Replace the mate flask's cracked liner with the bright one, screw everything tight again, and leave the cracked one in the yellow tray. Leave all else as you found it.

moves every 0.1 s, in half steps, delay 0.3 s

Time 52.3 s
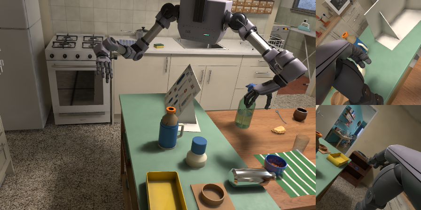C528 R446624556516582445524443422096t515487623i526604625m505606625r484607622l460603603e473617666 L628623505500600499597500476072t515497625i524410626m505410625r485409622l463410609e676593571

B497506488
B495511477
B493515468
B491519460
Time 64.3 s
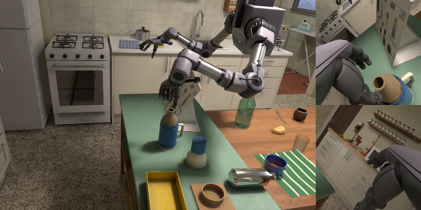C528 R495624693458582461440443444096t515487623i526604625m505606625r484607622l460603603e606617716 L529627506500600500521500402064t514493625i524414626m505414625r486414622l464414610e608595494

L501546501m500505500r500505500l501503500
L499526499t500497500i500503500l501503500
L499510499500498500500t500497500i500503500
Li500504500
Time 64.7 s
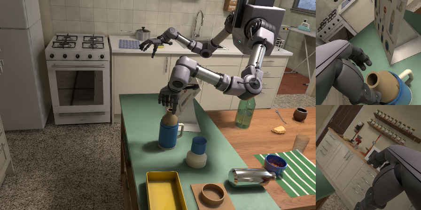C528 R495625693458582461440443444096t515487623i526604625m505606625r484607622l460603603e606617716 L529637507500600500520500402057t515489625i524417626m505419625r486418622l465418610e608600497

Lt500494499i500503499m500503499r500504500l501503500
Lt499500500i500501500m500502500r500502500l500499500
Lt499497500i500503500m500504500r500504500l500502500
Lt500496500i500505500m500504500r500506499l501503500
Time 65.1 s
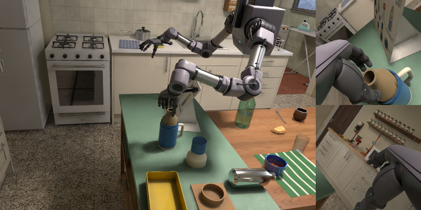C528 R495625693458582461440443444096t515487623i526604625m505606625r484607622l460603603e606617716 L529639506500600500521500402050t516486625i523421626m505421625r486420622l465421610e608600498

Lm500505500l501503500
Lt500495500i499506500m500505500r500505500l501503500
Lt500496500i500505500m500505500r500504500l501503500
Lt500496500i500505500m500505500r500504500
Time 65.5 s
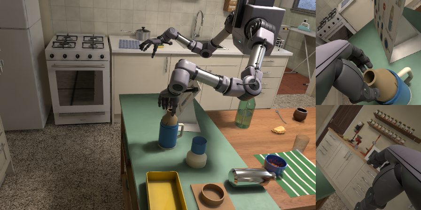C528 R495625693458582461440443444096t515487623i526604625m505606625r484607622l460603603e606617716 L529639506500600500521500402041t515481624i523425625m505426625r487427621l466424610e609600498

Lt500496500i499506500m500505500r500505500l501503500
Lt500496500i499506500m500505500r500505500l501503500
Lt500494499i500504499m500501500r500505500l501505500
Lt502478494i499510497m500504498l501507499
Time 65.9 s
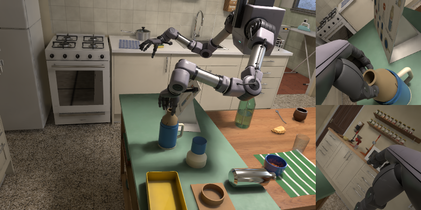C528 R495625693458582461440443444096t515487623i526604625m505606625r484607622l460603603e606617716 L529639506500600500521500402032t515478625i522431626m505432625r487432621l466427610e609600498

Lt504465487i499517494m500507497l501506499
Lt504462484i498520493m500510496l501504500
Li498523492m500513495r500501500
Lt505465485m500514495r500502500l501503500
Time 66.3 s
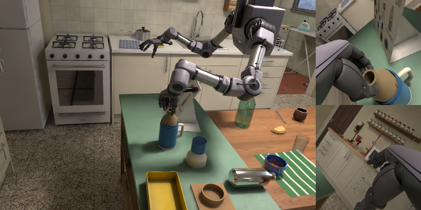C528 R495625693458582461440443444096t515487623i526604625m505606625r484607622l460603603e606618716 L529639506500600500521500402028t515474624i522431626m505432625r488437621l468434609e609600498

L500500500500502500500
hold
hold
hold
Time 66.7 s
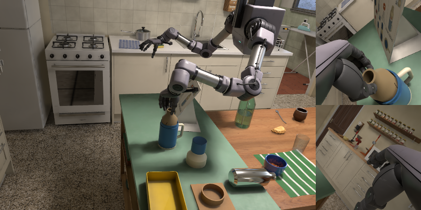C528 R495625693458582461440443444096t515487623i526604625m505606625r484607622l460603603e606617716 L529639506500600501521501402027t514473624i522431626m505431625r488438621l469438609e608600498

hold
hold
hold
hold
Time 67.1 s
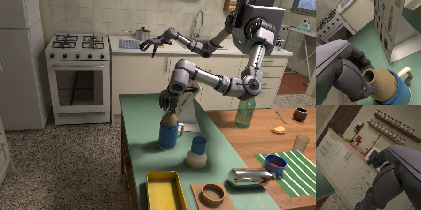C528 R495625693458582461440443444096t515487623i526604625m505606625r484607622l460603603e606617716 L529639506500600501520501402027t514473624i522431626m505431625r488439621l469438609e608600498

L500464500
L500426500t507465486i498524492
L499406499
L500406500499498499500
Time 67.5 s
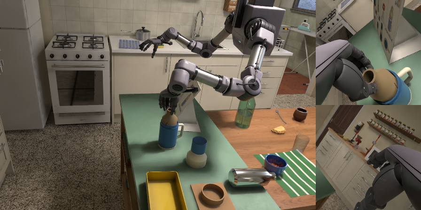C528 R495625693458582461440443444096t515487623i526604625m505606625r484607622l460603603e606618716 L529637507500600501520501402027t514473624i522431626m505431625r488439621l469438609e608599497

L500408500
L500410500500500500500
L499414499
L496424496500498500500
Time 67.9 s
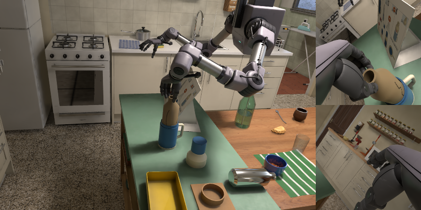C528 R495625693458582461440443444096t515487623i526604625m505606625r484607622l460603603e606617716 L529617507500600500521500402027t516473624i522431626m505432625r488439621l469438609e607591492

L488438487500490500500
L478454474499478501500
L465472453496462504500
L457482433494448506500
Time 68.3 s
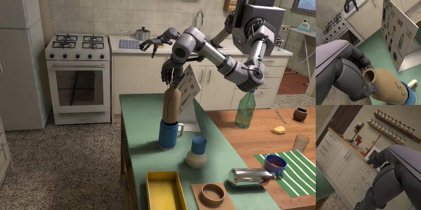C528 R495625693458582461440443444096t515487623i526604625m505606625r484607622l460603603e606617716 L528601506500600499524500403027t516473624i522431626m505432625r488439621l469438609e603585490

L455494416491442506500
L458500402490438507500
L465510392489440508500
L474518384489442508500
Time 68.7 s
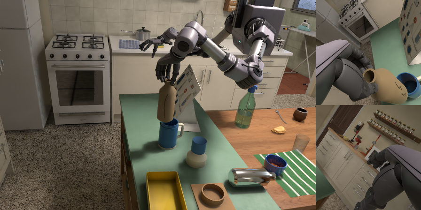C528 R495625693458582461440443444096t515487623i526604625m505606625r484607622l460603603e606617716 L520597493498600496554497416027t516473624i522431626m505432625r488439621l469438609e602582490

L481526379486444508500
L487530377483446508500
L497534378481452507500t503465486
L505540378481454507500
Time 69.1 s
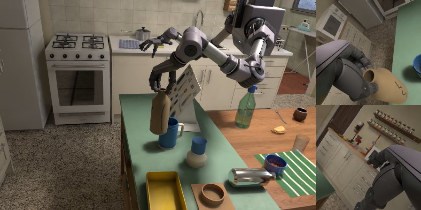C528 R495625693458582461440443444096t515487623i526604625m505606625r484607622l460603603e606617716 L514601469497599487584496445027t516473624i522431626m505432625r488439621l469438609e604581488

L512544380479456507500
L518548383476458507500
L522554387474462505500
L527558390474464505500
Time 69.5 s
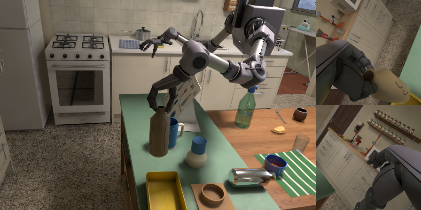C528 R495625693458582461440443444096t515487623i526604625m505606625r484607622l460603603e606617716 L514608445499597475597495476027t514473624i522431626m505432626r488439621l469438609e605581488

L533566393473466507500
L533564407473470507500
L524544441482482504500
L509518475490492501500
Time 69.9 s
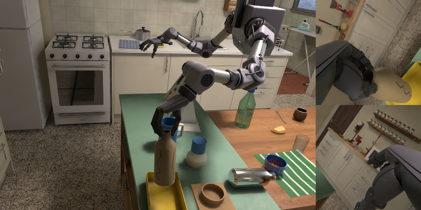C528 R495624693458582461440443444096t515487623i526604625m505606625r484607622l460603603e606617716 L520620422503592461600497503027t514473624i522431626m505431626r488439621l469438609e605585490

hold
L499500501497500500500t506465486m500515494
hold
hold
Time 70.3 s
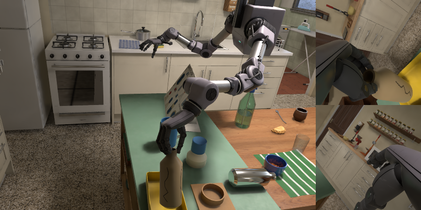C528 R495625693458582461440443444096t515487623i526604625m505606625r484607622l460603603e606617716 L523625414505589454599500511027t514473624i522431626m505431626r488439621l469438609e604587491

L499498499
hold
L500510503t504470488i498521493m500513494
L501528507500498500500t504473491i498519494m500512495
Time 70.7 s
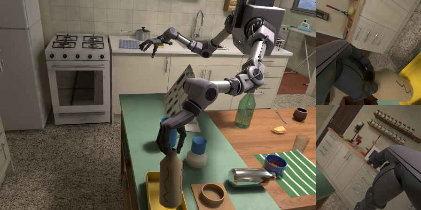C528 R495625693458582461440443444096t515487623i526604625m505606625r484607622l460603603e606617716 L523625414505588454599500511027t515473624i522431626m505432626r488439621l469438609e605587491

L501544510t504475492i499517495
L500554506t503477493m500511496
L499554504t502478493m500510496
L498550507497500500500i499516495
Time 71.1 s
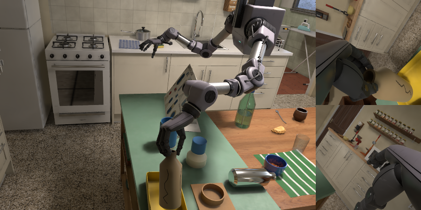C528 R495625693458582461440443444096t515487623i526604625m505606625r484607622l460603603e606617716 L523631415506589454599500512027t516474624i522431626m505432626r488439621l469438609e605589492

L500544514t502479494i499515496m500509496
L497538525497500500500
L495532532497500500500t502480494i499514496
L499542540496500499500
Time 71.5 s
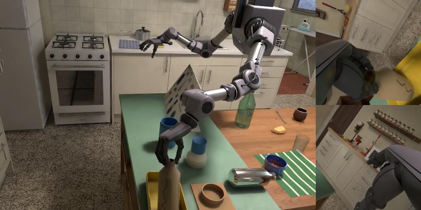C528 R495625693458582461440443444096t515487623i526604625m505606625r484607622l460603603e606617716 L523641417506588453599500512028t516475624i522432625m505433625r488439621l469438609e604593495

L504552541
L502556540496498499500
L497546537m500507498
L497546534496500499500
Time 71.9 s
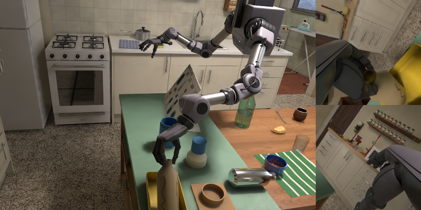C528 R495625693458582461440443444096t515487623i526604625m505606625r484607622l460603603e606618716 L522647424506587450599500512028t516475624i522432625m505433624r488439621l469438609e608599497

L498550530496500499500
L497554525496500499500
L497552520497500500500
L500548514497500500500
